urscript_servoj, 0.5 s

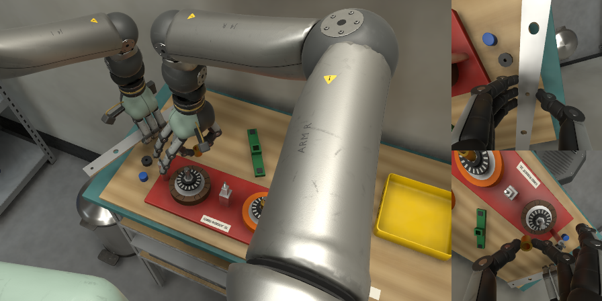R joints 96 16 -111 87 -70 7 39, 554 -65 153, 1 1 -100, -54 84 0, 14, tips 0 -17 144, 23 86 141, 0 14 146, -23 86 140. L joints 85 3 -116 45 -67 14 10, 652 97 72, -1 0 -100, 59 81 -1, 26, tips 0 23 145, 23 -20 147, 0 -20 146, -23 -20 146. Torso joints 894. Base. Camera 80 -229 838, 57 12 -82, 16 -99 -4
servoj([1.6766, 0.2711, -1.9436, 1.5110, -1.2245, 0.1145, 0.6772]) # right
rq_move(227) # right
set_thumb([0.000, -0.017, 0.144]) # right
set_index([0.023, 0.086, 0.141]) # right
set_middle([0.000, 0.014, 0.146]) # right
set_ring([-0.023, 0.086, 0.140]) # right
servoj([1.4756, 0.0599, -2.0240, 0.7891, -1.1735, 0.2493, 0.1707]) # left
rq_move(203) # left
set_thumb([0.000, 0.023, 0.145]) # left
set_index([0.023, -0.020, 0.147]) # left
set_middle([0.000, -0.020, 0.146]) # left
set_ring([-0.023, -0.020, 0.146]) # left
set_torso([0.894])
set_base([0.000, 0.000, 0.0000])

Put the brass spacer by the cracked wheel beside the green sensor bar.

servoj([1.5036, 0.2262, -1.9479, 1.0791, -1.1819, 0.1125, 1.1033]) # right
rq_move(255) # right
set_thumb([0.000, -0.010, 0.142]) # right
set_index([0.023, 0.079, 0.145]) # right
set_middle([0.000, 0.004, 0.142]) # right
set_ring([-0.023, 0.078, 0.145]) # right
servoj([1.4778, 0.0646, -2.0208, 0.7991, -1.1743, 0.2447, 0.1743]) # left
rq_move(232) # left
set_thumb([0.000, -0.002, 0.134]) # left
set_index([0.023, -0.004, 0.141]) # left
set_middle([0.000, -0.005, 0.140]) # left
set_ring([-0.023, -0.005, 0.141]) # left
set_base([0.000, 0.000, 0.0004])
